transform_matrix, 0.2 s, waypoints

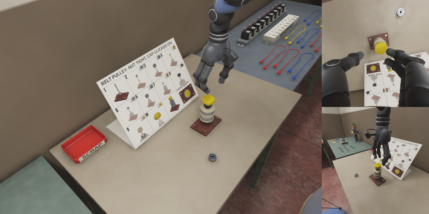R 589 -266 207, 1 0 -100, 35 94 0, 59, tips 0 -43 176, 15 38 178, -15 38 178. Base. Camera 276 385 743, 49 -55 -67, -78 -62 -7
matrix: -0.937 0.349 0.008 0.589 0.349 0.937 0.002 -0.266 -0.007 0.004 -1.000 0.207; gripper: 0.059; thumb: 0.000 -0.043 0.176; index: 0.015 0.038 0.178; middle: -0.015 0.038 0.178
base: 0.000 0.000 0.000

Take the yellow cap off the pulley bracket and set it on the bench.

matrix: -0.937 0.349 0.008 0.589 0.349 0.937 0.001 -0.265 -0.007 0.004 -1.000 0.207; gripper: 0.058; thumb: 0.000 -0.041 0.176; index: 0.015 0.039 0.178; middle: -0.015 0.039 0.178
